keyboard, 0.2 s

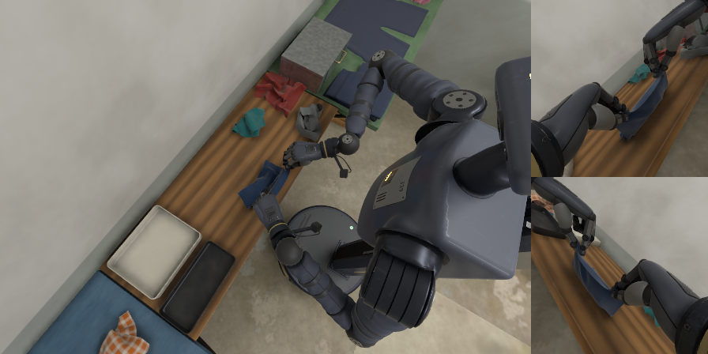R 130 779 360, -47 88 -8, -88 -48 -2, 0, tips 17 42 126, 22 52 126, 4 46 125, -12 47 121, -28 49 110. L 53 779 235, -14 88 46, 38 48 -79, 0, tips 18 -42 125, 26 -51 126, 6 -43 123, -10 -43 56, -22 -41 51. Base. Camera 876, 6 92 38, 100 -7 0

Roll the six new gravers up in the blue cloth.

R> a11 r4 w7 k1 l5 thumb 0 4 -2 index 0 -2 -1 middle 1 0 0 L> a10 r4 w6 k4 q1 l4 thumb 1 -4 -3 index 0 3 -1 middle -1 3 -2
